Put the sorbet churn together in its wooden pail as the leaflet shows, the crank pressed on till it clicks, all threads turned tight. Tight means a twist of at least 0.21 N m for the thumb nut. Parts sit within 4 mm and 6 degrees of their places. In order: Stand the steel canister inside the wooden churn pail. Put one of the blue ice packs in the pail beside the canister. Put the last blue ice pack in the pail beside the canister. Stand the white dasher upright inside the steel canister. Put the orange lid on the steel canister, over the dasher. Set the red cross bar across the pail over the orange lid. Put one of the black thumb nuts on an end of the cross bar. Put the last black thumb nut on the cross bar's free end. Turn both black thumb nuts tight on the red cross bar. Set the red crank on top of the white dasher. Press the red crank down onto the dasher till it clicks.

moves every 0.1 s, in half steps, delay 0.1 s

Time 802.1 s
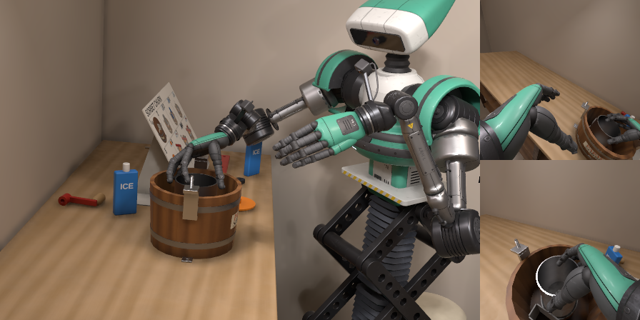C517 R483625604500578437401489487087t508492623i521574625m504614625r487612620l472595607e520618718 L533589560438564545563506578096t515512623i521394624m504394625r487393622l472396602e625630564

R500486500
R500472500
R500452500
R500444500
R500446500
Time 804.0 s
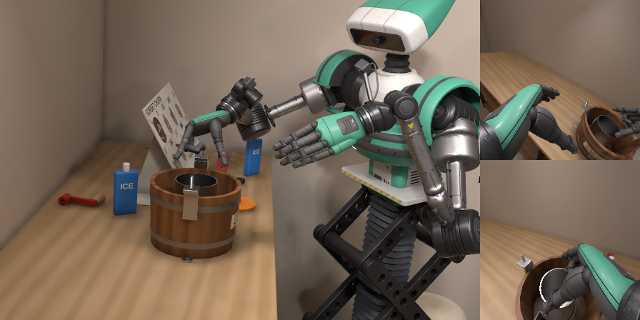C517 R483611604500578437401489487070t515488623i516601625m506544580r490540572l479537568e517614715 L533589560438564545563506578096t515512623i521394624m504394625r487393622l472396602e625630564

Rr500500498
Rr500501496l501500497
hold
Rr500500498
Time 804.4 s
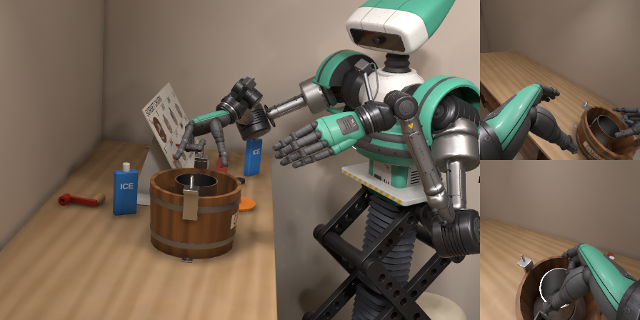C517 R483611604500578437401489487069t515488623i516601625m506543575r490540567l479539559e517614715 L533589560438564545563506578096t515512623i521394624m504394625r487393622l472396602e625630564

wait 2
R480498511513498502500t500502501i499502500
R454500521527496505500
R426500535542492507500e475444494
R411502543552490508500i500501500e473434487
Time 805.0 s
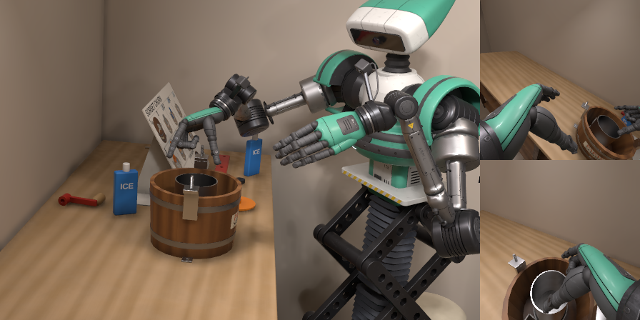C517 R477611607499585447402489484068t515489624i515602625m506543575r490540567l479539559e516611715 L533588560438564545563506578096t515512623i521394624m504394625r487393622l472396602e625630564

R407502547556490510500
R411510546558492511500
R418516545559492513500
R425522543559492513500
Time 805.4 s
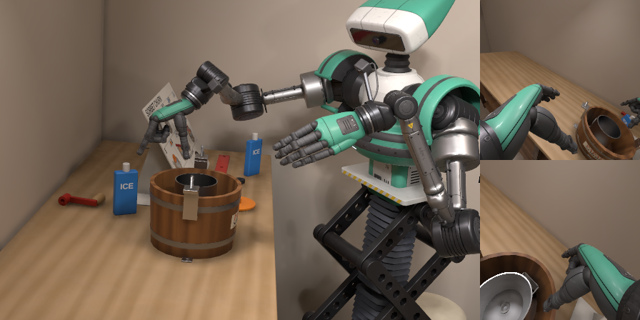C517 R459613618496599483404491473068t515490624i515603624m506543575r490540567l479539559e511598710 L532589560438564545563506578096t515512623i521394624m504394625r487393622l472396602e626630564

R432528542559490513500
R438534542558490514500
R447534540555492514500
R454530533548494513500
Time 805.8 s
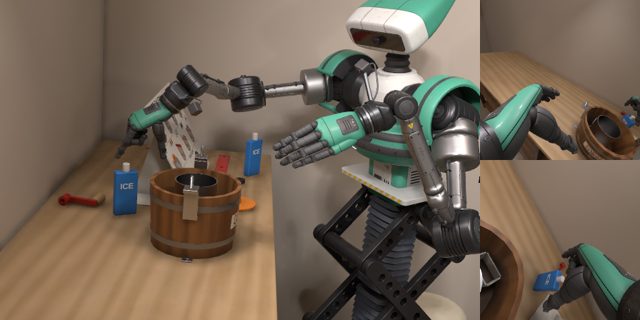C517 R444620630486595528407497463068t515490624i515603625m506543575r490540567l479539559e511590701 L532589560438564545563506578096t515512623i521394624m504394625r487393622l472396602e626630564

R464522526537494509500
R474518519527496508500
R486510511514498506500
hold
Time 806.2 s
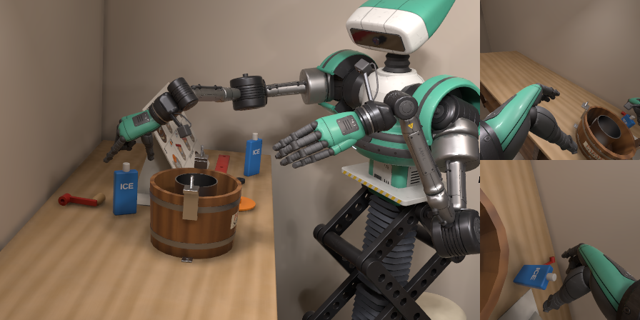C517 R437624634481587546408500460068t515490624i515603625m506543575r490540567l479539559e512589696 L532589560438564545563506578096t515512623i521394624m504394625r487393622l472396602e625630564

hold
hold
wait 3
R501512504500496500500t500508501i500495501
R500528508500494500500t500513501i500489501
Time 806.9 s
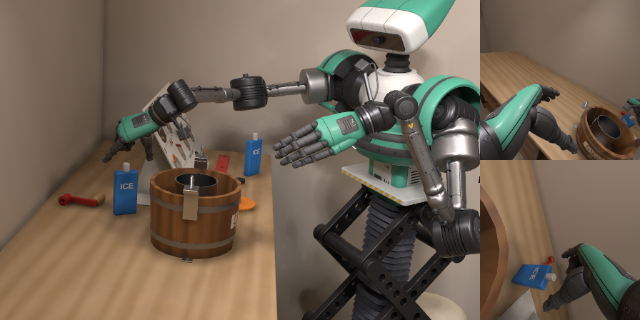C517 R437624634480587546408500460068t515490624i515603625m506543575r490540567l479539559e512589696 L533589560438564545563506578096t515512623i521394624m504394625r487393622l472396602e625630564

R497538511t500513500i500487500
R497540511500498500500t500510500i500489500e498512513
R497534508t500510500i500489500
R497526506t500513500i500488500
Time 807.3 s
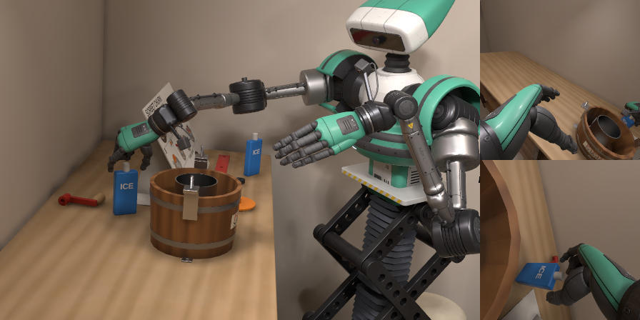C517 R437631637479587545409500458044t515506625i515587625m506543575r490540567l479539559e512592699 L532589560438564545563506578096t515512623i521394624m504394625r487393622l472396602e626630564

R498514504t500511500i500489500
Rt501500500i500498500
Rt502507499i502491499m501500498r500500498l500500499
Rt502515498i502484498m501500497r500500497l500500497
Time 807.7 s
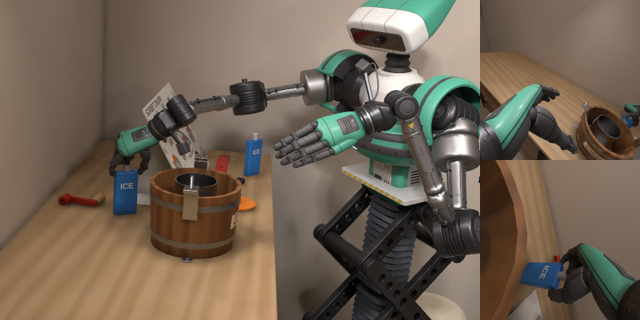C517 R437634637479587545410500457037t515511625i514583626m506543575r490540567l479539559e512593700 L533588560438564545563506578096t515512623i521394624m504394625r487393622l472396602e626630564

Rt501518498i502481498m500500497r500500497
Rt501520497i502480497m500500497r500500497l501500497
Rm500500497r500500497
Ri502480497m500500497r500500497l501501498
Rm500500497r500500497l500500498
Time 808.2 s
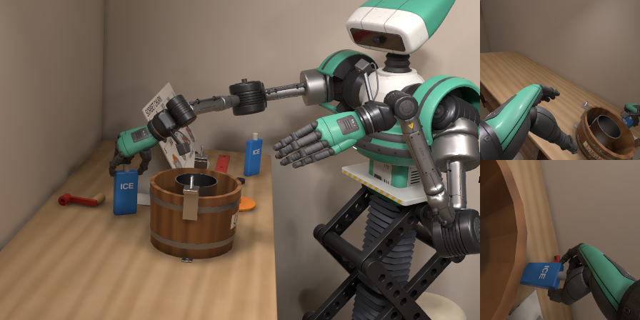C517 R437634637479587545409500457035t515512624i515581625m506543570r490540562l479539555e512593700 L533589560438564545563506578096t515512623i521394624m504394625r487393622l472396602e626630564

hold
Rm500500497r500501497l500500498
hold
Rm500500497r500501498l500501498
hold
Rm500501498r500501499l500501499
hold
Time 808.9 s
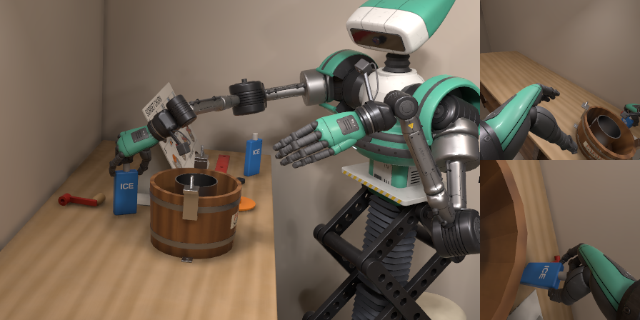C517 R437634637479587545409500457036t515512624i515581625m506544563r490541557l478541551e512593700 L533589560438564545563506578096t515512623i521394624m504394625r487393622l472396602e626630564

hold
R500490500m500501499r499501499l500501500
R500476500
R503454497500496500500
R509438492499490501500
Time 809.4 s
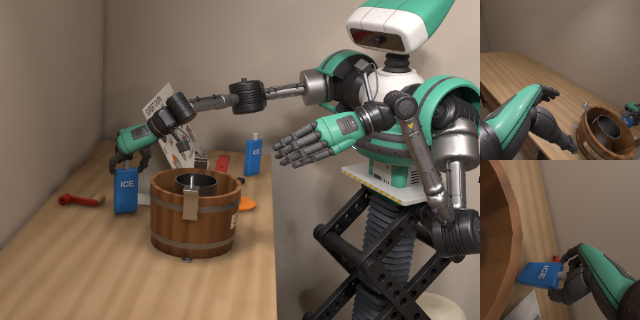C517 R437630637478587545410500457036t515512624i515581625m506545562r490542556l478542551e511592700 L532589560438564545563506578096t515512623i521394624m504394625r487393622l472396602e625630564

R522424477497476503500
R535418461496458504500
R544412450494446506500
R547410447494442506500e492474532
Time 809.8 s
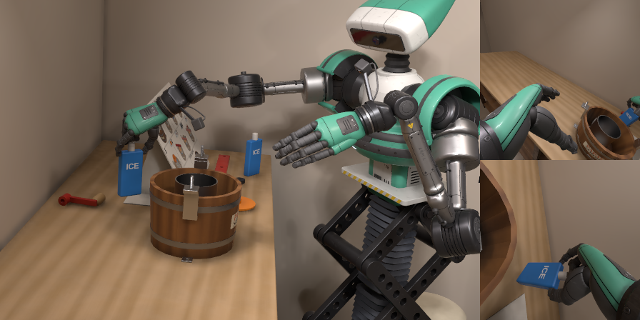C517 R442614630466587535424496435036t515512624i515581625m506545562r490542556l478542551e510588705 L532589560438564545563506578096t515512623i521394624m504394625r487393622l472396602e625630564

R547408447493440504500
R547412447493440504500
R552416445493440504500
R558426448493440504500
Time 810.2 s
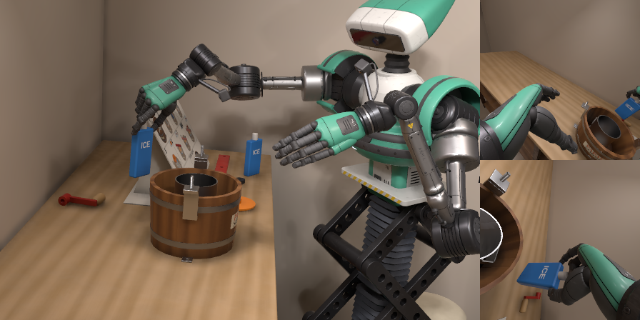C517 R450598619453587517452491413036t515512624i515581625m506545562r490542556l478542551e509584709 L532589560438564545563506578096t515512623i521394624m504394625r487393622l472396602e625630564

R565442452491444503500
R566462459493452501500
R555482467494464500500
R537500478497476500500
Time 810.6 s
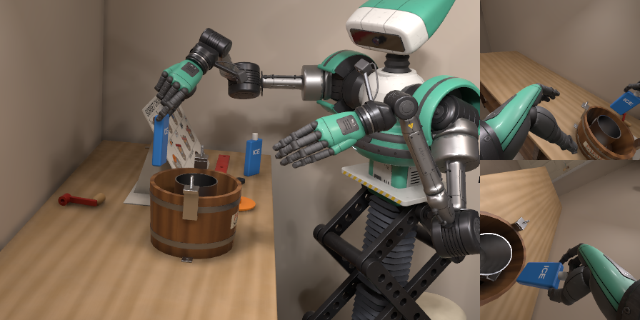C517 R463588609449586495487486402036t515512624i515581625m506545562r490542556l478542551e509582710 L533589560438564545563506578096t515512623i521394624m504394625r487393622l472396602e625630564

R517518489499488499500
R507528496
R501522501
hold
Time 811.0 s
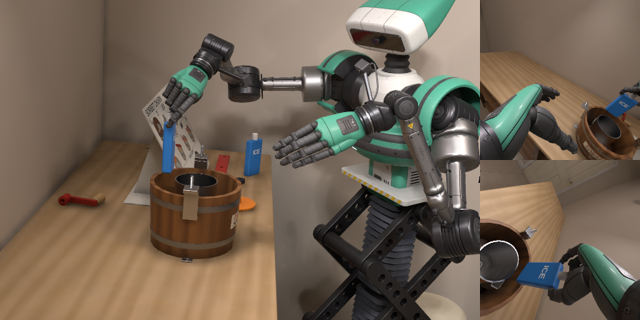C517 R466592607450586490495486401036t515512624i515581625m506545562r490542556l478542551e509585710 L532589560438564545563506578096t515512623i521394624m504394625r487393622l472396602e625630564

hold
hold
hold
hold
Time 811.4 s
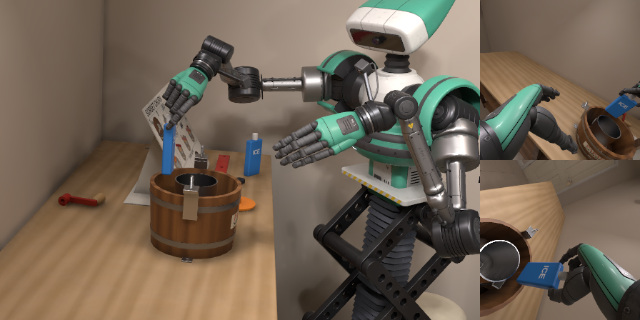C517 R466592607450586490495485401036t515512624i515581625m506545562r490542556l478542551e509586711 L533589560438564545563506578096t515512623i521394624m504394625r487393622l472396602e625630564

hold
R501514501499498501500e500502508
R501534501500496503500
R500552503500496503500
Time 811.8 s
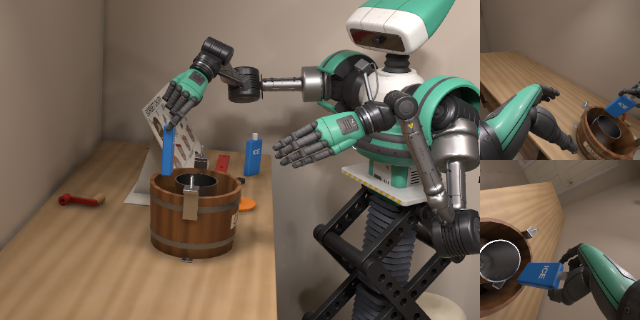C517 R466594607450586489496485401036t515512624i515581625m506545562r490542556l478542551e509586711 L532589560438564545563506578096t515512623i521394624m504394625r487393622l472396602e625630564

R500560503t502520498r500501499
R500564503499498501500
R501560501499496501500
R501546501
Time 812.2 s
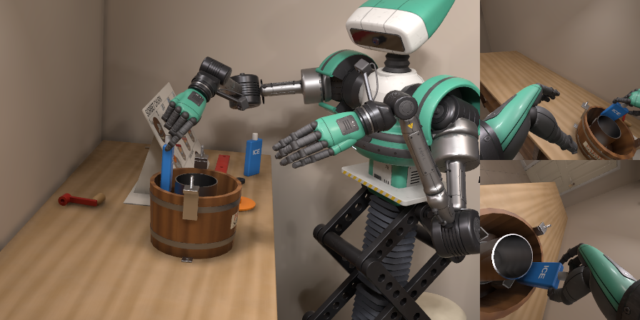C517 R466606607449585488498485401036t516512625i515581625m506545562r490543556l478542551e510591714 L532589560438564545563506578096t515512623i521394624m504394625r487393622l472396602e625630564

R501532501
R501516501
hold
hold
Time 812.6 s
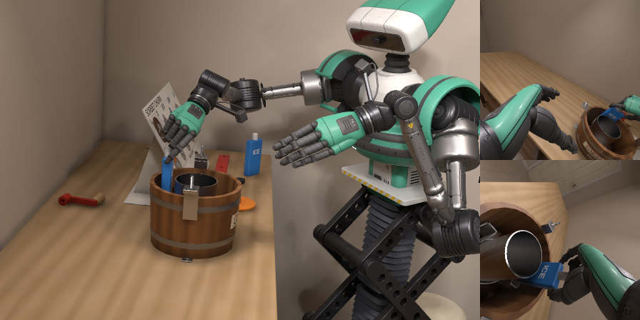C517 R466612607449585487499484401036t516512625i515581625m506545562r490543556l478542551e510595716 L532589560438564545563506578096t515512623i521394624m504394625r487393622l472396602e625630564

hold
hold
hold
hold
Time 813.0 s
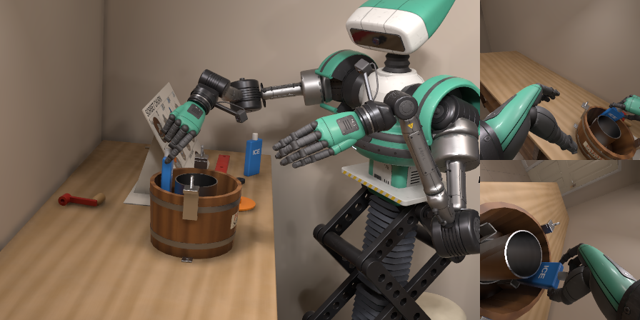C517 R466612607449585487499484401036t516512625i515581625m506545562r490543556l478542551e510595716 L532589560438564545563506578096t515512623i521394624m504394625r487393622l472396602e625630564

hold
R500500500
R499500501
R500502503
R500502503
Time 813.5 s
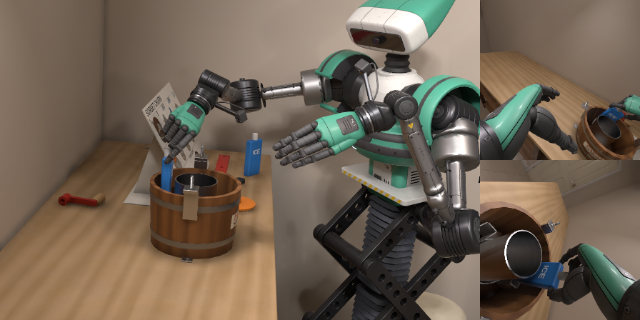C517 R466613607449585487499484401036t516512625i515581625m506545562r490543556l478542551e510595716 L532589560438564545563506578096t515512623i521394624m504394625r487393622l472396602e625630564

R501506501
R500510503
R500510506
R500508506
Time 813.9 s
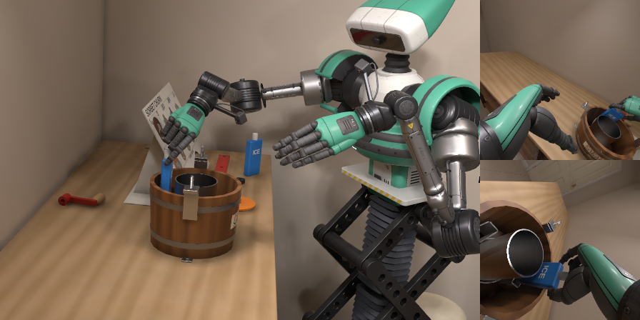C517 R465614608449585487499484401036t516512625i515581625m506545562r490543556l478542551e511596717 L532589560438564545563506578096t515512623i521394624m504394625r487393622l472396602e625630564

R501504504501500501500
R501504499506500500500
R502504493508500500500
R502506490508500500500
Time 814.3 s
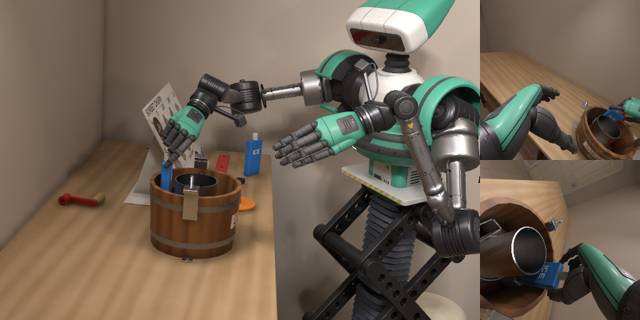C517 R465616609448585488499486401036t516512625i515581625m506545562r490543556l478542551e511596717 L532589560438564545563506578096t515512623i521394624m504394625r487393622l472396602e625630564

R500506492508500500500t499520497
R500506492507500499500
R500506492506500500500
R500508492506500500500
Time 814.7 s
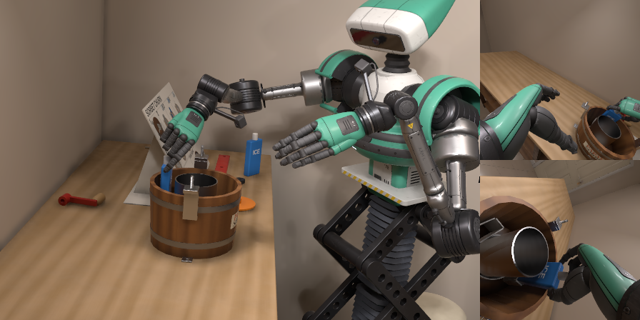C517 R465617607449586493499492400036t516512625i515581625m506545562r490543556l478542551e510595713 L532589560438564545563506578096t515512623i521394624m504394625r487393622l472396602e625630564

R500508494506500500500
R500510494506500500500
R502510493
R500510494503500500500
